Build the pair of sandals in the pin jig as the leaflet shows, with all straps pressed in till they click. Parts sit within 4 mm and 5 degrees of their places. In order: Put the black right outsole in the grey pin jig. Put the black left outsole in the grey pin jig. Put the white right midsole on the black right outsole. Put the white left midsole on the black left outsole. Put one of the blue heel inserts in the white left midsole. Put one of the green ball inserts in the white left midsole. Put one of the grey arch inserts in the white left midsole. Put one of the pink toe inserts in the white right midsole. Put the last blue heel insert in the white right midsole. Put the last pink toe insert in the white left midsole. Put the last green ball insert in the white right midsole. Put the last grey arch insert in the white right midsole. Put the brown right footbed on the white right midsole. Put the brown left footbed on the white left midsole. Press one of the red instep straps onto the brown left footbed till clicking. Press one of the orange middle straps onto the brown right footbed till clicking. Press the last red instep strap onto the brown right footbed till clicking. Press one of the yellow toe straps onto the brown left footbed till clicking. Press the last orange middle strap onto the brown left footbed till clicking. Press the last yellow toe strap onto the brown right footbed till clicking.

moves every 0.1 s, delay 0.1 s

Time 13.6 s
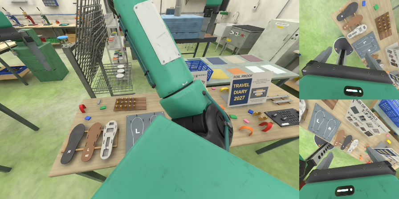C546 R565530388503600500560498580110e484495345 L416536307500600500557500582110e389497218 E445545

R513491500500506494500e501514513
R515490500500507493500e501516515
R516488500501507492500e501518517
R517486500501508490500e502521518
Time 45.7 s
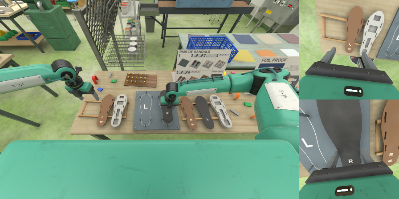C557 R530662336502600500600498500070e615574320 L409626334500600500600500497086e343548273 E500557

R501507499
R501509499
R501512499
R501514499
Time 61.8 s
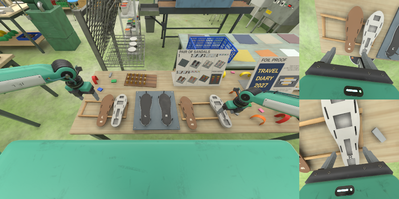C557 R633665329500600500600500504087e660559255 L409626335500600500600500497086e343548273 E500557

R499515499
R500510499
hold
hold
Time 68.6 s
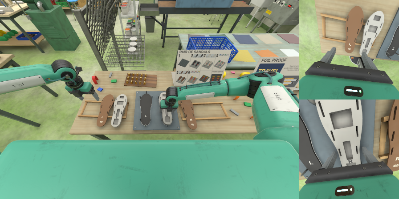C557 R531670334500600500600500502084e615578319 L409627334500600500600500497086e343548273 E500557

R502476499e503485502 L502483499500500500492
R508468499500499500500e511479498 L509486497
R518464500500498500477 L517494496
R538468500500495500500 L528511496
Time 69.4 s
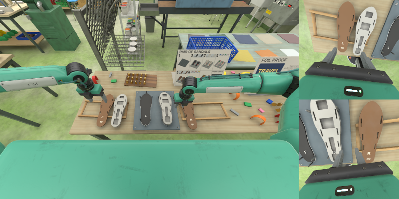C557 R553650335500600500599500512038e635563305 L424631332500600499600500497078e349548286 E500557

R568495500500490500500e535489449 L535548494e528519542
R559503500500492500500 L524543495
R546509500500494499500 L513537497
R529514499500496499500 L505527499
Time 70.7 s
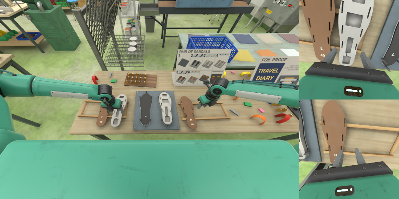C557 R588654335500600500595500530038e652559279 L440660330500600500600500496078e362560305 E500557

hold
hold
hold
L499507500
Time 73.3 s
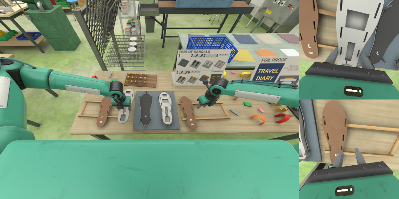C557 R588654335500600500595500530038e652560280 L459655332499600500600501498068e376561318 E500557

L560492502500499499500e552505528
L553499501501499499500e548508522
L538510501501499499500e539511515
L523519500e526516508
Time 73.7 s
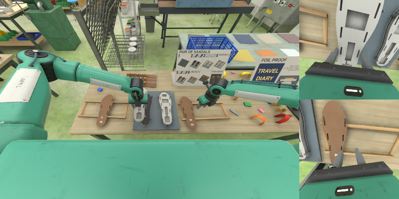C557 R587654335500600500595500530038e651560280 L484652334499600500600501500068e398563330 E500557

L509519500
L501515499
L498508499
hold
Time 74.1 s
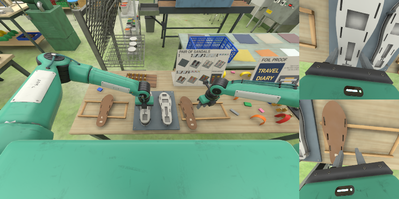C557 R587654335500600500595500530038e651559279 L490659334500600500600500500068e405568332 E500557

hold
hold
hold
hold
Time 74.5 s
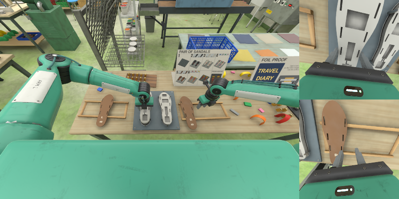C557 R587654335500600500595500530038e651560280 L490660334500600500600500500068e405568332 E500557

hold
L499501502500499500500
L499504504
L499506502
L499506500
L499509499
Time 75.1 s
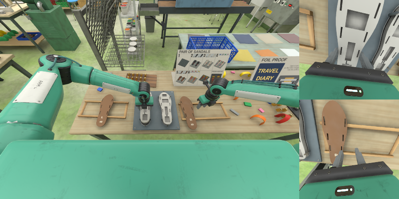C557 R587654335500600500595500530038e651560279 L490662335500600500600500501068e405569332 E500557

L500512499
L500514499
L499514499
L499511499
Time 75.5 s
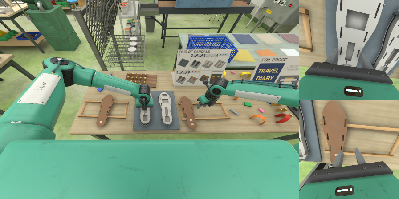C557 R587654335500600500595500530038e651559280 L490667335500600500600500501068e406572331 E500557

L499507499
hold
L499500499
hold
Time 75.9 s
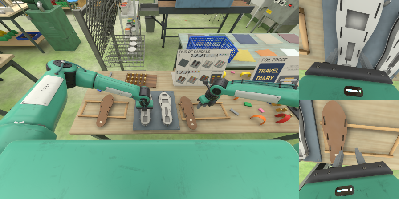C557 R587654335500600500595500530038e651559280 L490670335500600500600500501068e407575331 E500557

hold
L499499499500500500516
hold
hold
hold
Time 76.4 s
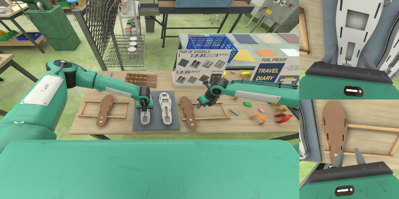C557 R587654335500600500595500530038e651559280 L490670335500600500600500501084e407575331 E500557

L499494499
L499484499
L498475500500499500500
L495471502500498500500
L484472508500496500483
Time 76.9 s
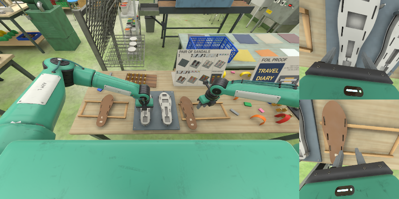C557 R587654335500600500595500530038e651559280 L490665335500600500600500502084e405571331 E500557

L469477516500492500500
L456483523500488500474
L448489528500485500500e459488482
L445494530500484500500e462489481
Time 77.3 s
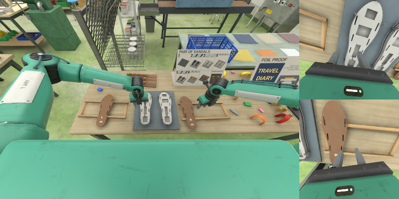C557 R587654335500600500595500530038e651560280 L479655341500600500599500512050e394565328 E500557

L446498529500484500500
L446499529500484500500
L445499529500484500500
L445500529500485501500
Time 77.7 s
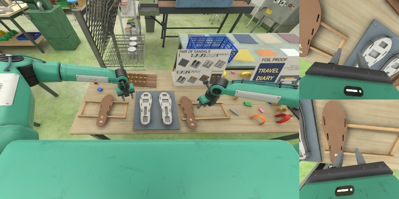C557 R588654335500600500595500530038e652559279 L457653354500600500594500535050e378561319 E500557

L445500529500485501500
L445500530501484500500e484499486
L446500529501484500500e487499488
L447500529500485500500e491499492
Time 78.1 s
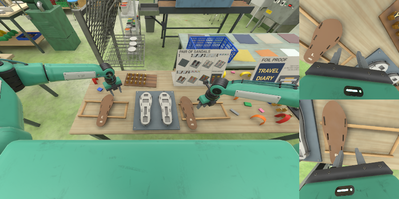C557 R588654335500600500595500530038e652560280 L434654367500600500583500556050e369561311 E500557

L446500529500485501500
L446499530501484501500
L447501529501484500500
L448506527500485500500
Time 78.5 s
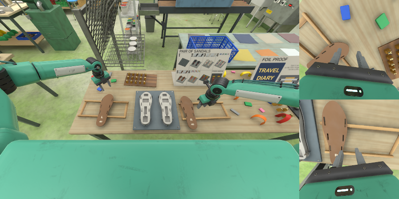C557 R588653335500600500595500530038e652559279 L411653380500600500568500573050e365560308 E500557

L452510526500486500500
L462515521500489501500
L474521513500493501500
L487522507501496500500
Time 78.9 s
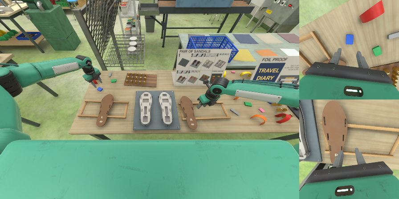C557 R588653335500600500595500530038e652559279 L391657391500600499552500585050e367565309 E500557

L495518502
L500511499
L501504499
hold
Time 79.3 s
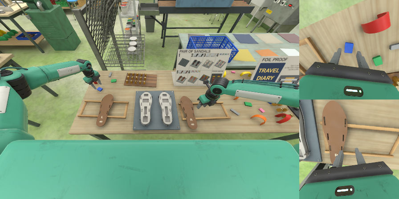C557 R588653335500600500595500530038e652559279 L387665393501600500549500587050e369570310 E500557

hold
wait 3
L501499498
hold
L501499499
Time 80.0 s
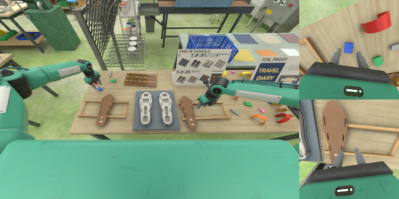C557 R588653335500600500595500530038e652559279 L388665393500600500549500587050e369570310 E500557

hold
hold
L499504498500497500500
L499510498500495500500
L499515498500495501500
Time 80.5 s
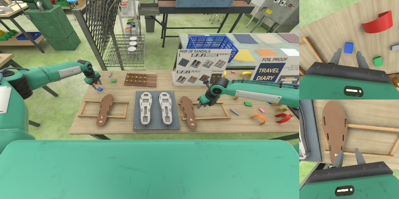C557 R588653335500600500595500530038e652559279 L388667393500600500547500588050e369570310 E500557

L499515499500497501500
L500513499500498500500
L500508499
L500503499
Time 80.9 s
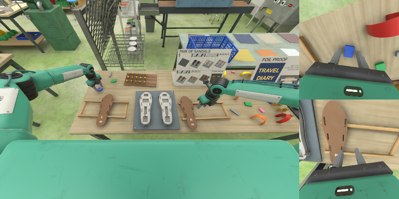C557 R588653335500600500595500530038e652559279 L387673393500600500543500590050e371574311 E500557

hold
hold
L500499499500500500477
hold
hold
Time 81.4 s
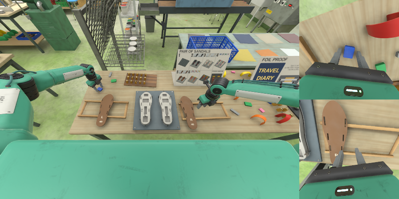C557 R588653335500600500595500530038e652559279 L387674393500600500543500590040e372574311 E500557

hold
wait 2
L500489498e500492501
L503478496500501500500
L513468491500504500500
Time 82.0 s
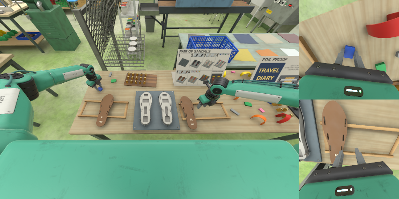C557 R588653335500600500595500530038e652559279 L387673392500600500543500590031e371573311 E500557

L525466482500508500500
L536470473500511500500
L545478466500514500500
L550486464500515500500
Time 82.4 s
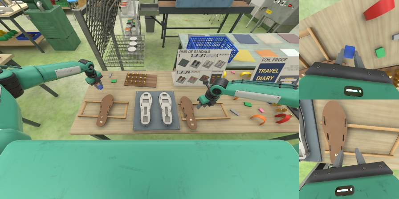C557 R588654335500600500595500530038e652559279 L397660386500600500552500585031e365565307 E500557

L551491463499516500500
L552495462499516499500e505495506
L551496463500516499500
L551495463500516500500
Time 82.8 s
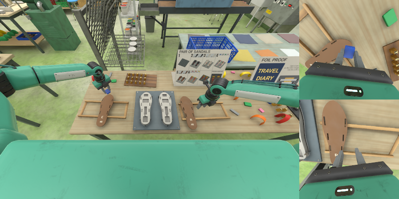C557 R588654335500600500595500530038e652559280 L418656371500600500570500571031e364561306 E500557

L552495462499516500500
L551496463499515500500
L551496463500516499500
L550496463500516499500e522499519
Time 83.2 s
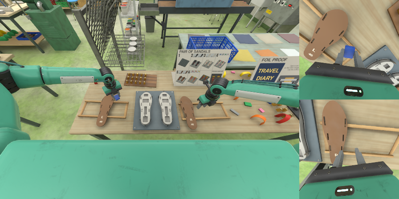C557 R588654335500600500595500530038e652559280 L440655356499600500584501553031e368561311 E500557

L550495462500516500500e528501522
L550495463500516500500e531502523
L550496464500515499500
L551497463499515499500
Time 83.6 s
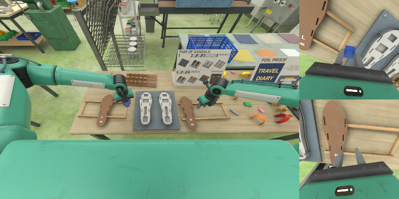C557 R588654335500600500595500530038e652560280 L461653340499600500595501532031e378561319 E500557

L550500463499516500500
L546504466500515500500
L541509469500513499500
L529517478500509499500
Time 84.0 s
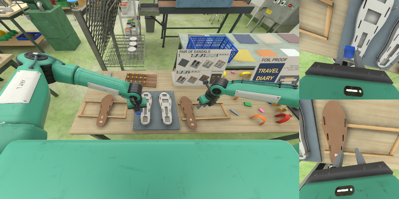C557 R587654335500600500595500530038e652559280 L482654325499600500599501510031e396565329 E500557

L517522486500505500500
L507520493500502500500
L501515497
L499508499
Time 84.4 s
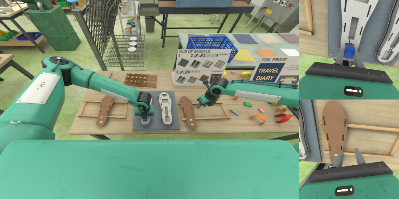C557 R587654335500600500595500530038e651559280 L491662319499600500600501501031e406572332 E500557

hold
hold
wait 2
L498500499
hold
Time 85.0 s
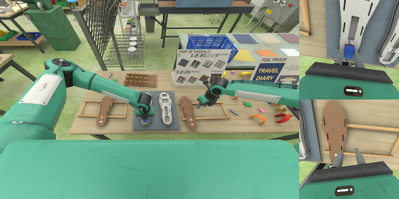C557 R587654335500600500595500530038e651559280 L491664319500600500600500501031e406573331 E500557

hold
L499499499
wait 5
L499500499
L499502499
L499504499
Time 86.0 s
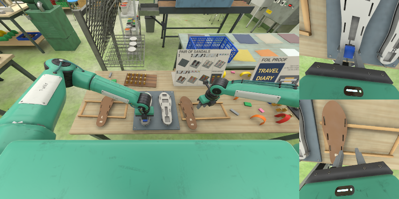C557 R587654335500600500595500530038e651559280 L491664319500600500600500501031e406573331 E500557

L499504499
L499504499
L499504499
L499503499
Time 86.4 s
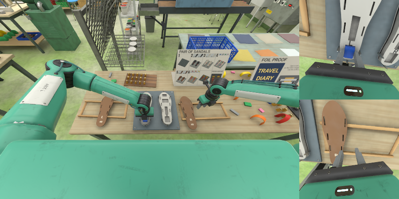C557 R587654335500600500595500530038e651559280 L491666319500600500600500501031e406574331 E500557

L499502499
hold
hold
hold
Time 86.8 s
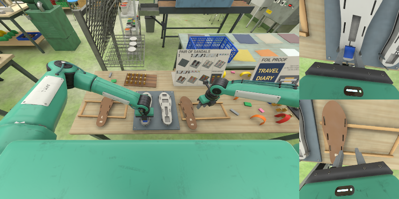C557 R587654335500600500595500530038e651559280 L491667319500600500600500501031e406575331 E500557

L500500499500500499510
L500500500500500499509
L499499500
hold
L499493499e502492502
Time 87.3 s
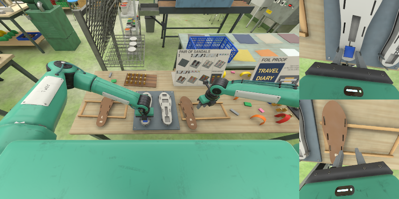C557 R587654335500600500595500530038e651559280 L491667319500600500600500501040e406575331 E500557

L499483499e500488502
L494474503501500500513e493481501
L483470510e480477497
L468472521500499500516
